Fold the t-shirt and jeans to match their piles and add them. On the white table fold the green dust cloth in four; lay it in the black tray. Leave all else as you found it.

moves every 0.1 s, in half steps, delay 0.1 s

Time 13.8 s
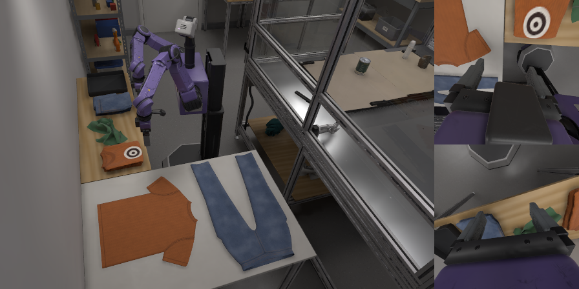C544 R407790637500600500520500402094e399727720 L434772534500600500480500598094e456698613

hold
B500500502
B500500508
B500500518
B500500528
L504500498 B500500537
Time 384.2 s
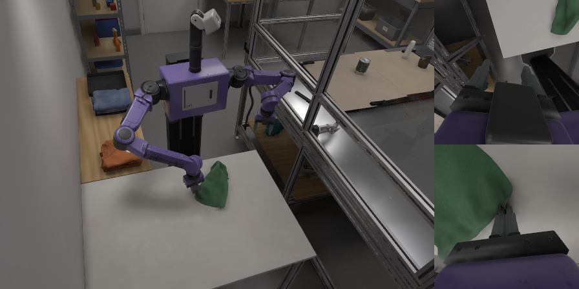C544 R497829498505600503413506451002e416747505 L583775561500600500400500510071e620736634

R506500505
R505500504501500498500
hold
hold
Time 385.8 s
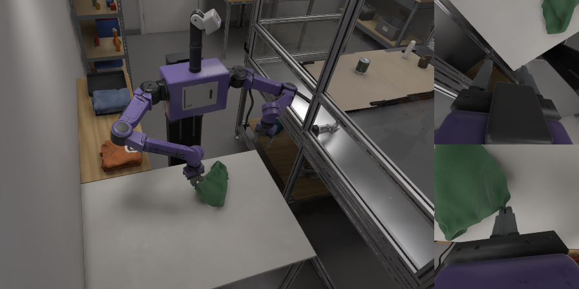C544 R495812498501600500419500442002e414737504 L581776536500600501417500555060e618743609

R489452495502484501500 L492508433497540500500
R487450493500484500500e484484505 L489508433497540500500
R487450493500486500500e484482505 L489508433497542500500e477510444
R486450495500486500500 L489510433498542499497e473510441
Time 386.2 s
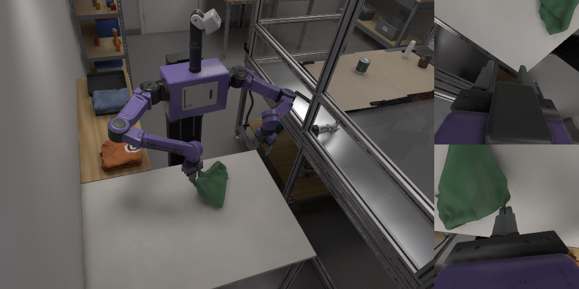C544 R493803497500600500425500434002e411733505 L580778525500600500432499573055e614746598

R485452494500486500500 L489510433498542499500e472506443
R485452494502484501500 L491510434498540499500e471504444
R486452492500484500500 L491512434500540500500
R485452494500484500500 L490514436500540500497
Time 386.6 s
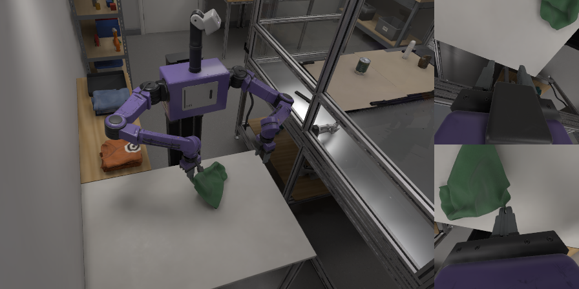C544 R491795495500600500431500428002e408729506 L578779514500600501452499588052e609746588

R485452494500486500500 L488516435498540499500
R484452495500486500500 L488516435497542500500
R482452494502484501500 L488516435497542500500
R482452494500484500500 L487518436497542500497e456506451
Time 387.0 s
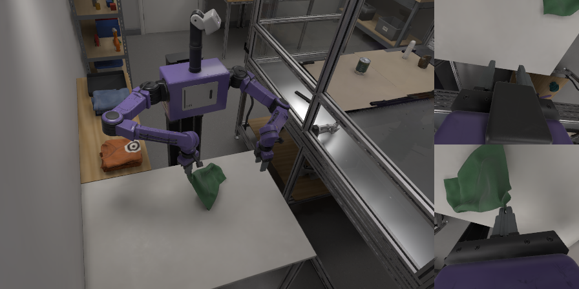C544 R488787494501600500437500422002e405726508 L576782503500600501475499597049e602749579

R482452494500484500500 L487518436498540499500
R480452493500484500500 L487520436498540499500
R480452493500484500500 L484520437498540499500
R480456493502484501500 L486520441497538500500
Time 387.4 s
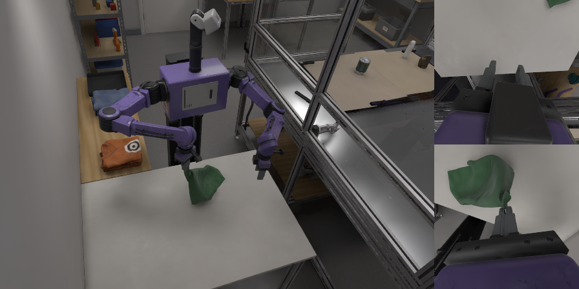C544 R485780493501600500444500417002e403723509 L574785493500600501495499600046e596749573

R486470495 L489514457497528500500
R494484498
hold
hold
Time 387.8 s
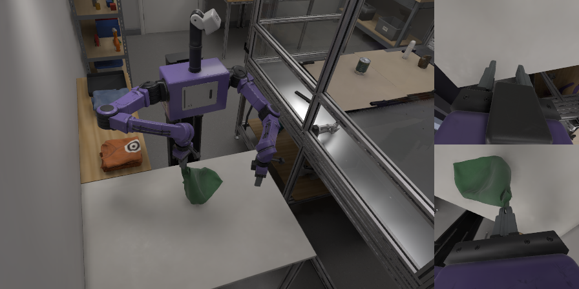C544 R483775493500600501449501414002e401720510 L572787486500600500511500599046e589749567

hold
hold
hold
hold
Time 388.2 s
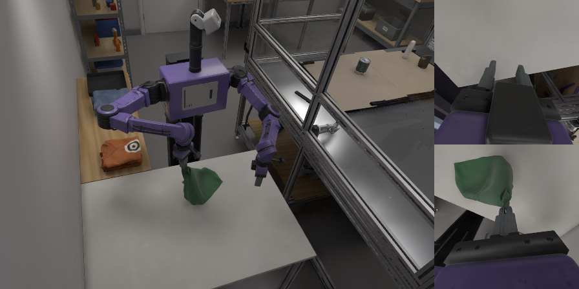C544 R483775493500600500449501414002e401720510 L573787486500600500511500599046e589749567

hold
hold
hold
hold
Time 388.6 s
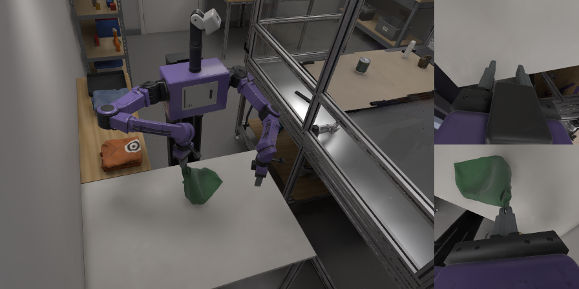C544 R483775493500600500449500414002e401720510 L573787486500600500510500599046e589749567

hold
hold
hold
hold
R502496501500498500500
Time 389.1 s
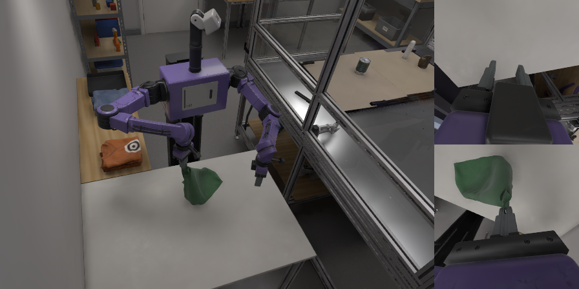C544 R483775493500600500449501414002e401720510 L573787486500600500510500599046e589749567

R512476501498490499500 L499504502501500506500
R524452500498480499500 L496506502502500511500
R534436500500472500500 L498510503503500517500
R539432501499470502500 L498510503502500518500e508500503
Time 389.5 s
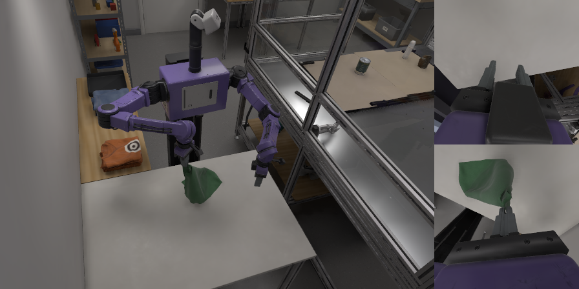C544 R486770493501600500454500411002e402719510 L572788487496600500510500599046e589750567

R540436502499470502500 L496510502502500518500
R540440502500470500500 L496508502502500518500
R540446502500470500500 L496508502502500518500
R539452504500468500500 L496510502503500520500
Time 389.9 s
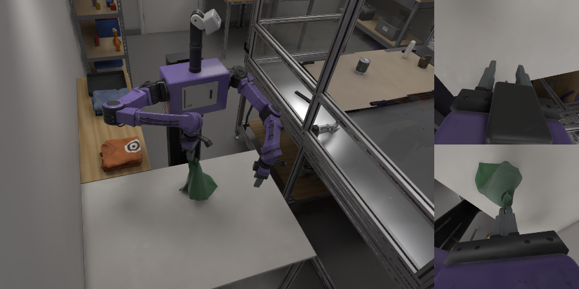C544 R492759493500600500471500404002e409713508 L572790487485599501510500599046e590750568

R540456502500466500500 L496510502502500518500
R541460505500462500500 L496510502502500518500
R541464505501460498500 L496510502502500518500e505498504
R541468505500460500500 L496510502502500518500e506496505
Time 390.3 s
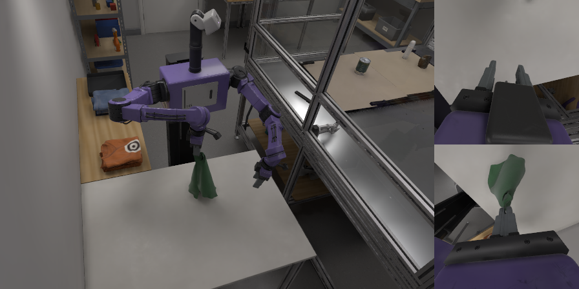C544 R499752494500600500491500400002e416708508 L571791487475597502510500599046e590751569

R539468504500460500500 L496510502502500518500
R541470505500460500500 L496510502502500518500
R541474505500458500500 L496508502502500518500
R543478506500458500500 L493508503503500520500
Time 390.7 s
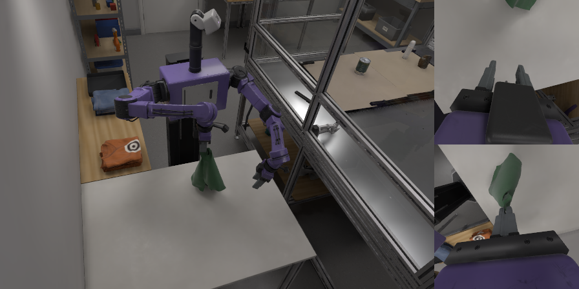C544 R507746494500600500518500402002e425703508 L570793488463593503510500599046e591751569

R543482506500460500500 L493510503503500520500
R540486507500462497500 L496510502503500517500
R526492504500474497500 L497506500502500511500
R513496502
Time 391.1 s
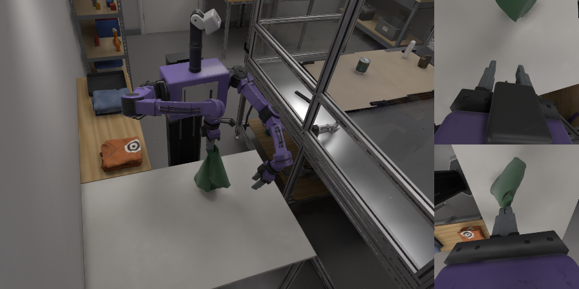C544 R514744495500600500539500408002e431700508 L570795488454589505511500599046e590752569

R503498500500496500500
hold
hold
L502500501
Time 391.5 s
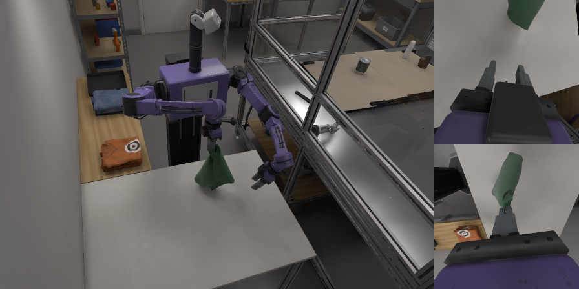C544 R514743495500600500541500409002e432700508 L569795488453588505511500599046e590752569

hold
hold
R499500502
hold
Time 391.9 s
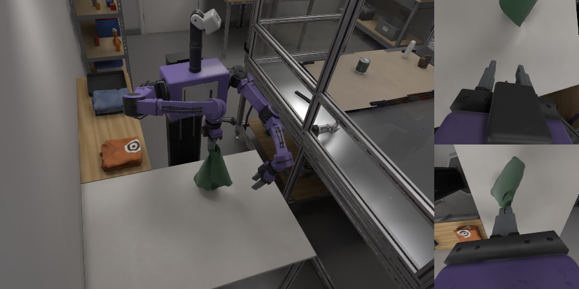C544 R514743495500600500541500409002e432700508 L569795488453588505511500599046e590752569

hold
hold
hold
hold
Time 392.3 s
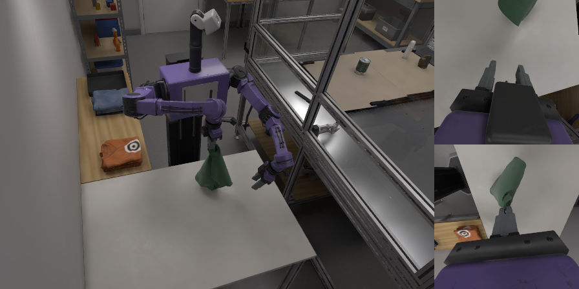C544 R514743495500600500541500409002e432700508 L570795488453588505510500599046e590752569

hold
hold
hold
hold
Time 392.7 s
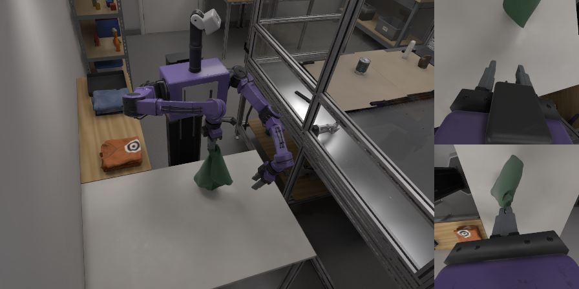C544 R514743495500600500541500409002e432700508 L570795488453588505510500599046e590752569

hold
hold
hold
hold
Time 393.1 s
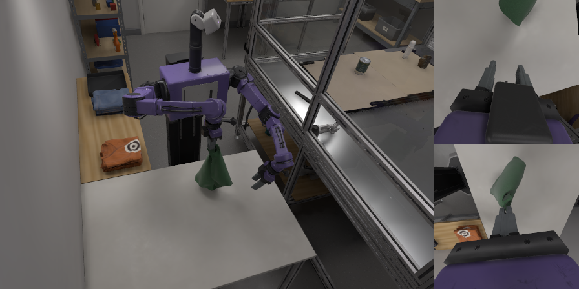C544 R514743495500600500541500409002e432700508 L570795488453588505510500599046e590752569

hold
hold
hold
hold
